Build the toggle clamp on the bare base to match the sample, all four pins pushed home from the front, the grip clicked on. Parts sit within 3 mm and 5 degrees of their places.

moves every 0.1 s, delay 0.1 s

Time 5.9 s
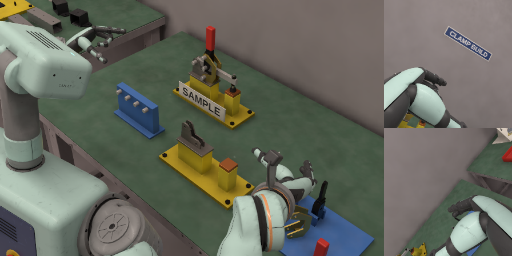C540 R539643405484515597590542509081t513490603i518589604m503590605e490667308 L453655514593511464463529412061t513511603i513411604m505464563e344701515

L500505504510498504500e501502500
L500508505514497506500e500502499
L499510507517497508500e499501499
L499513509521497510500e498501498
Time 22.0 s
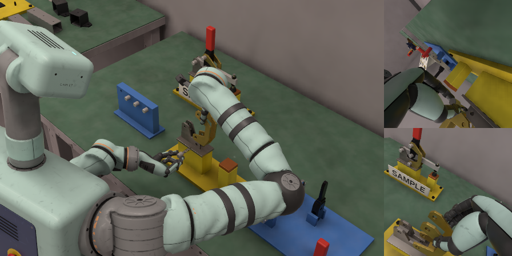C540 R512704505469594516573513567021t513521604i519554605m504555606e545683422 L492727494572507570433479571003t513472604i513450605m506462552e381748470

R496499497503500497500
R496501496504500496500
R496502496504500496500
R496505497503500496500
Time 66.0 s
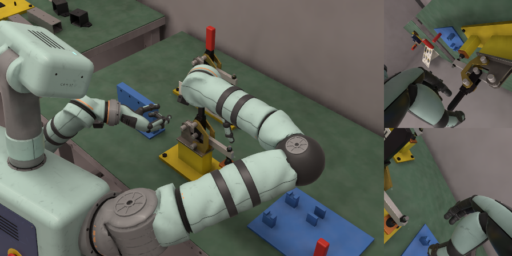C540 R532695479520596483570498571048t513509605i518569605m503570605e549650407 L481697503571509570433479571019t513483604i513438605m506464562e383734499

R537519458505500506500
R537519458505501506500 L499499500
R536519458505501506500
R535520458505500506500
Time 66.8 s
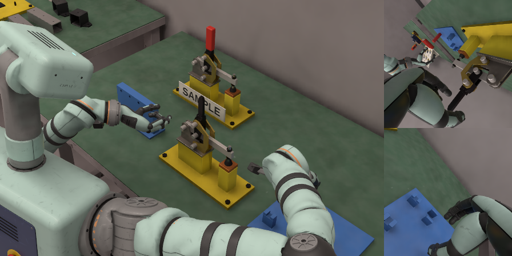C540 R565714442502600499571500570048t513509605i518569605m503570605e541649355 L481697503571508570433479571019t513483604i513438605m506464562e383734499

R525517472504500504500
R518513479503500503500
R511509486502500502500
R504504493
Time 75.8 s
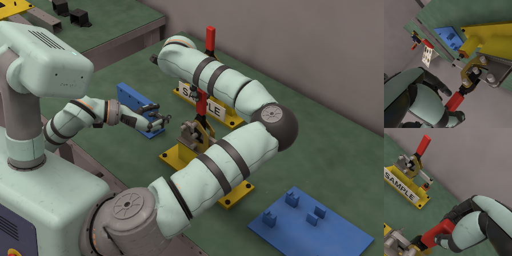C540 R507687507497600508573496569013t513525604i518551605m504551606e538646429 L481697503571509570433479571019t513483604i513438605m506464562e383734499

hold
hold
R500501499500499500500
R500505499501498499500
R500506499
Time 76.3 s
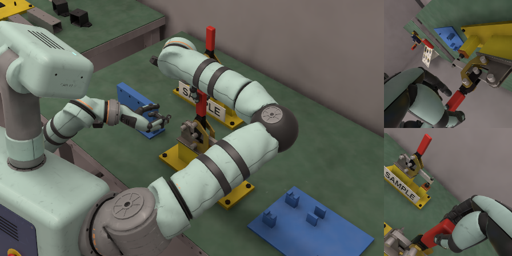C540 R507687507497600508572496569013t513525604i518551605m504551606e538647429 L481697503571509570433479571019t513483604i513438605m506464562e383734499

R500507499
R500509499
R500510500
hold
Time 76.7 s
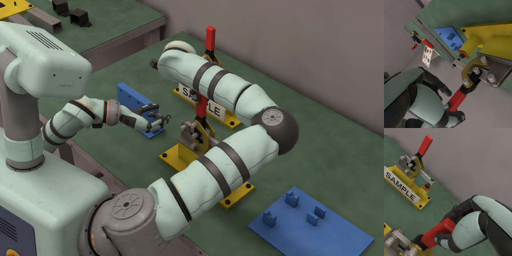C540 R507688507498600510571495570012t513526604i518551605m504551605e539648429 L481697503571508570433479571019t513483604i513438605m506464562e383734499

hold
R500500499
R500495498
R499493499
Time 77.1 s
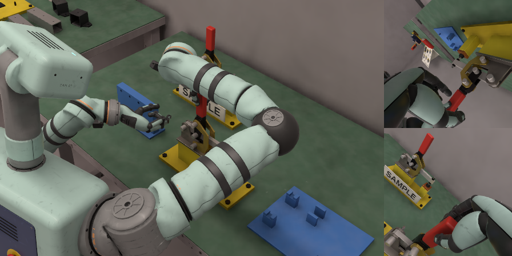C540 R507689507498600509571495570013t513526604i518551605m504551606e539649429 L481697503571509570433479571019t513483604i513438605m506464562e383734499

R499492499
R499492498
hold
hold
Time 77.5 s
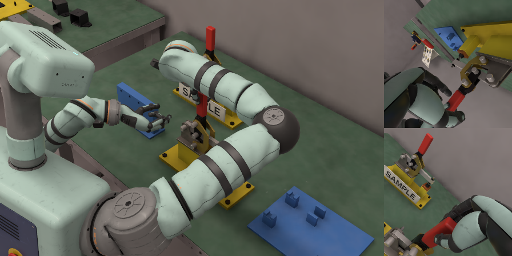C540 R507689507498600508571496570013t513525604i518551605m504551606e539648428 L481697503571509570433479571019t513483604i513438605m506464562e383734499

R498496498502499499500t502514496i499492498m500494498
R497497498503499498500t501505499i500497499m500498499
Rt500499500i500501500m500501500
Rt500499500i500501500m500502500
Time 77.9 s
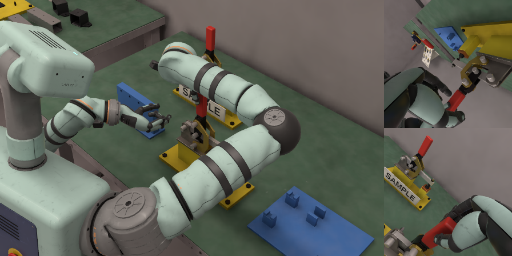C540 R507689507499599510571494570013t513525605i518551606m504551606e539648428 L481697503571509570433479571019t513483604i513438605m506464562e383734499

R499498499t500498500i500502500m500502500
Rt500498500i500502500m500503500
Rt500495499i500506499m500507499
R500497499t500490499i500511499m500511499
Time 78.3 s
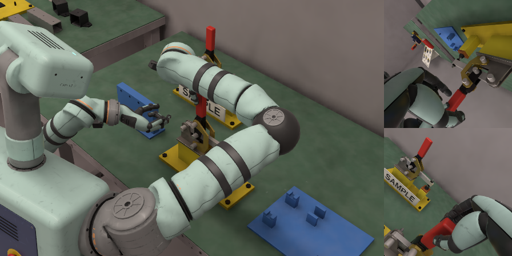C540 R506688507499599511571492570018t513523605i518554606m504554606e539648428 L481697503571509570433479571019t513483604i513438605m506464562e383734499

R499488498t500486500i500515500m500515499
R499478496i500513500
R500472492m499507500
R503469487
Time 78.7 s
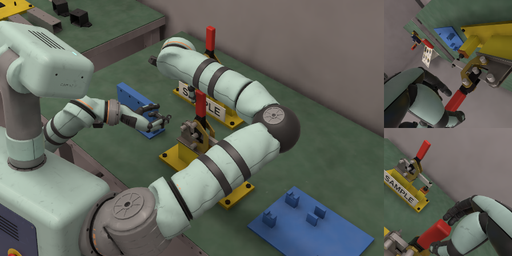C540 R506683506499599511570492571044t513511605i518568605m504568605e539645427 L481697503571509570433479571019t513483604i513438605m506464562e383734499

R510473476
R516479465
R517484462
R516488465
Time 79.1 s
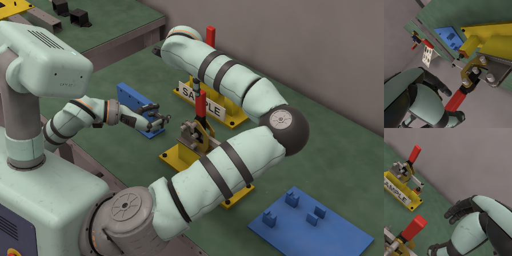C540 R511672497499599512570492571050t513508605i518571605m503570605e542639417 L481697503571509570433479571019t513483604i513438605m506464562e383734499

R513491473e508502474
R508494481e506504483
R503496490e502501492
R500498497
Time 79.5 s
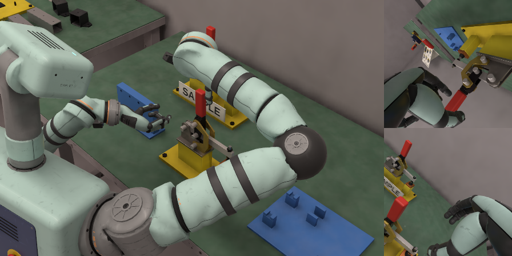C540 R517669485499599512570492571050t513508605i518571605m503570605e545639404 L481697503571508570433479571019t513483604i513438605m506464562e383734499

hold
hold
R499498499 L505507497t499498500i500502500
L512518494t500497500
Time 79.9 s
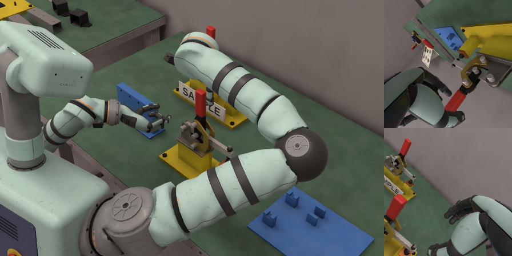C540 R517669484499599511570492571050t513508605i518571605m503570605e545639403 L481697503571509570433479571019t513483604i513438605m506464562e383734499

L517526492t500493499i501507499m500500498
L521532490t500501500i500501500m499500500
L523533491t500496499i500504499
L523531494t500501501i500499501m500500501
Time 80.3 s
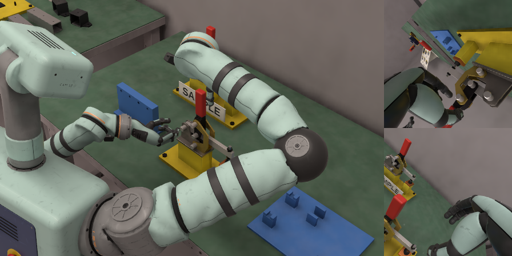C540 R517668484499599511571492571050t513508605i518571605m503570605e545639403 L489708500571509570432479571013t513479604i513443605m505464561e384739492

L520520501t500497500i500503500e509503492
L517509508t500493499i501507499m500500498
L513502511t500501500i500499500m500500501
L510499510m500500501
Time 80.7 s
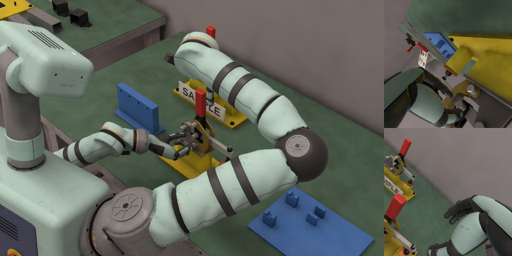C540 R517668484499599511571492571050t513508605i518571605m503570605e545639403 L498718501571508570432479571010t513477604i513445605m505464562e388740488

L505498506m500500501
hold
hold
hold
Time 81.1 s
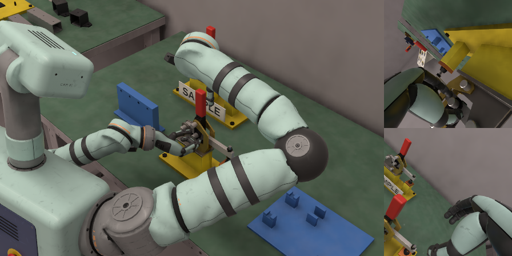C540 R517668484499599511570493571050t513508605i518571605m503570605e545639403 L502718504571509570433479571014t513479604i513442605m505464562e390738491

Lt500495500i500504500
hold
Lt500495500i500505500
Lt500496500i500505500
Lt500496500i500505500
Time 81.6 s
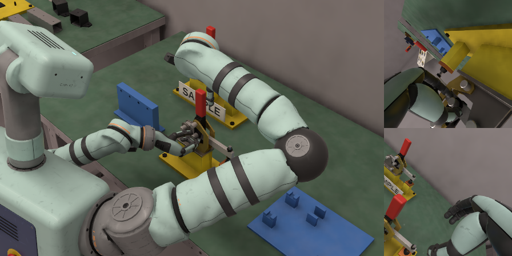C540 R517668484499599511571492571050t513508605i518571605m503570605e545639403 L501718504571509570433479571009t513476604i513445605m505464562e390738491

Li500505500
Lt500496500i500501500
Lt500498499i501503499
Lt500494498i501508497m500500499
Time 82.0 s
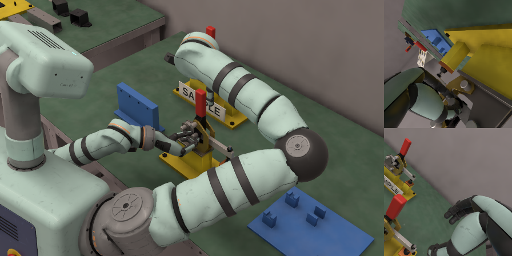C540 R517668484499599511570492571050t513508605i518571605m503570605e545639403 L501718504571509570433479571004t513472605i513448606m505464562e390738491

Lt501490496i502513495m500500497
Lt501489496
Lm500500497
Lm500500497
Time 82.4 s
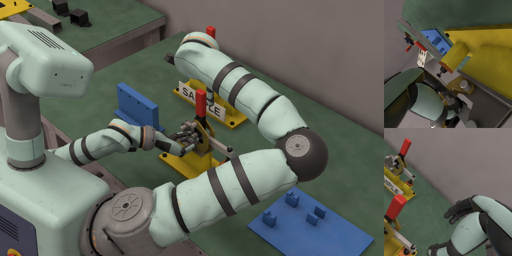C540 R517668484499599511571493571050t513508605i518571605m503570605e545639403 L502718504571509570433479571002t513471604i513450605m505464560e390738491

hold
Lm500500497
L499499501
L498499501
L498498501m500500498
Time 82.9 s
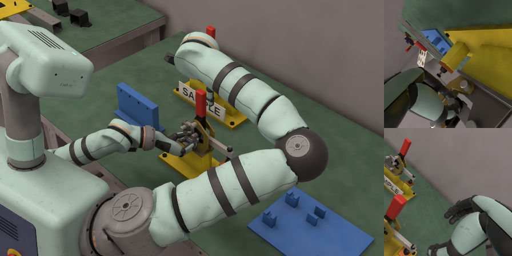C540 R517668484499599511570492571050t513508605i518571605m503570605e545639403 L502718504571509570433479571002t513471604i513450605m505463556e390738491

L498498502
hold
Lm500499498
hold
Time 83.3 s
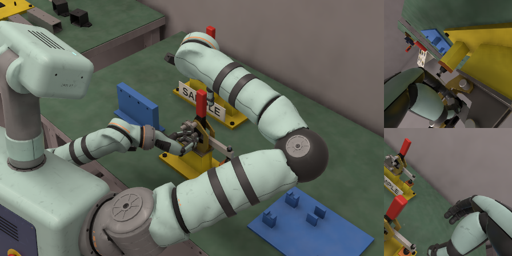C540 R517668484499599511571492571050t513508605i518571605m503570605e545639403 L501718504571509570433479571002t513471604i513450605m505463555e390738491

hold
L498499500t500495499i501506499
Lt500501500i500501500m500501501
Li500499500
L498498500t500502500i500499500
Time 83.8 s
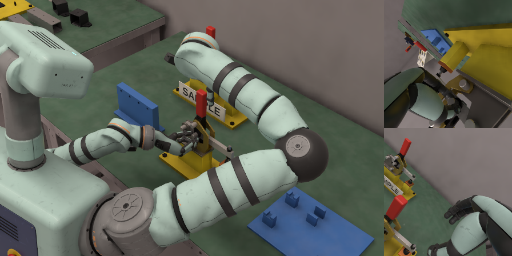C540 R517668484499599511570492571050t513508605i518571605m503570605e545639403 L501718504571509570433479571003t513471604i513449606m505462553e390738491

Lt500502500i500498500
Lt500503500i500498500
Lt500505500i500495499m500500503
L497499498t500505500i500495499m500500504
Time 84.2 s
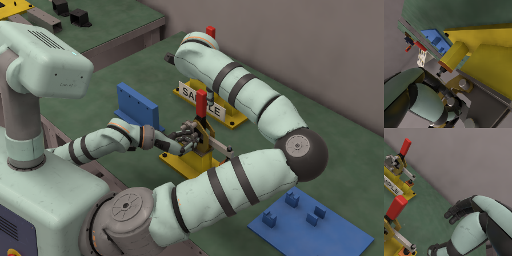C540 R517668484499599511570493571050t513508605i518571605m503570605e545639403 L501718504571509570433479571007t513474604i513446606m505463554e390738491

L493499493t500505501i500496500m500500503
L488497488m500500505
L482489489m500500505
L478481493
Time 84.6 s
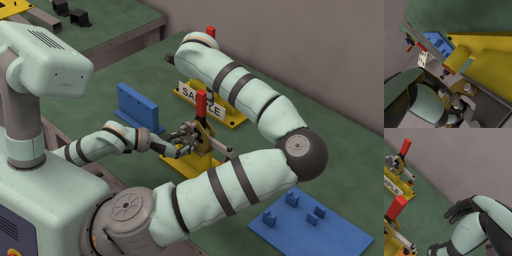C540 R517668484499599511570493571050t513508605i518571605m503570605e545639403 L498718502571509570433479571014t513479605i513441605m505464558e388740489

L476473500
L475466505e495493514
L477466506e497491515
L480470505
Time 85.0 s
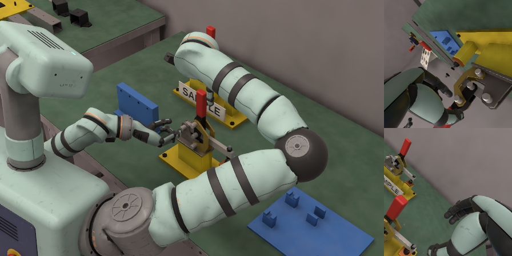C540 R517669484499599511570493571050t513508605i518571605m503570605e545639403 L487706501571509570433479571015t513480605i513441605m506464562e384738493

L485476503
L489483502
L494491501
hold
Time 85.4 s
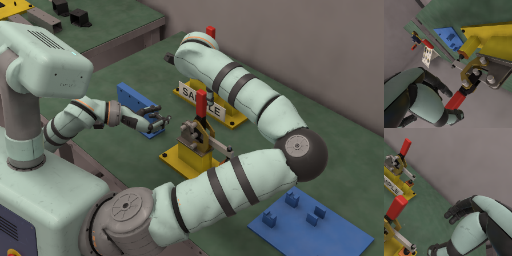C540 R517668484499599511570492571050t513508605i518571605m503570605e545639403 L481697503571509570433479571015t513480605i513441605m506463562e383734499

hold
hold
hold
hold
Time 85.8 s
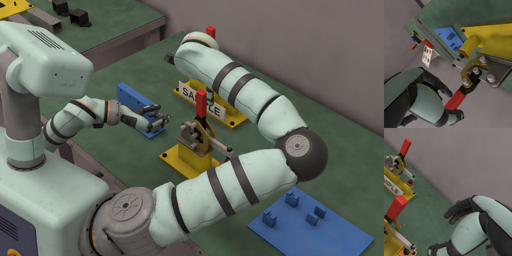C540 R517668484499599511571492571050t513508605i518571605m503570605e545639403 L481697503571509570433479571015t513480605i513441605m506463562e383734499

hold
hold
hold
hold
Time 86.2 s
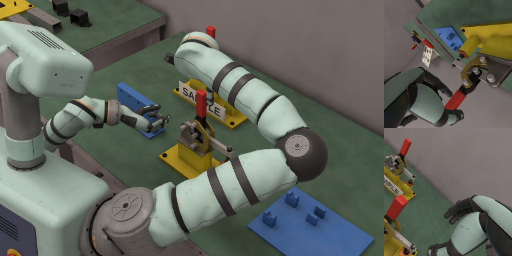C540 R517668484499599511570492571050t513508605i518571605m503570605e545639403 L481697503571509570433479571015t513480605i513441605m506463562e383734499

done
